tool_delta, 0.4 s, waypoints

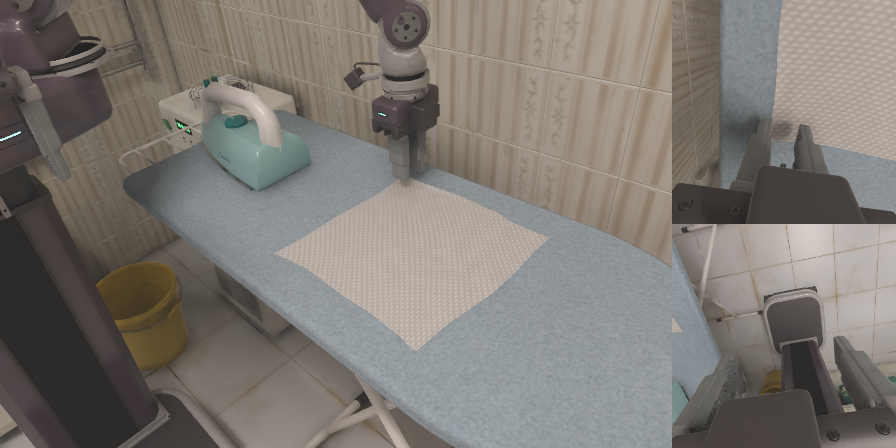R -310 202 371, 0 100 0, -73 0 -68, 94. L 65 424 718, 0 100 0, -74 0 -67, 25. Camera 1336, -7 59 81, 99 11 0

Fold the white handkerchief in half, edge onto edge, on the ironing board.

R500500500500500500500 L490493515501500501500
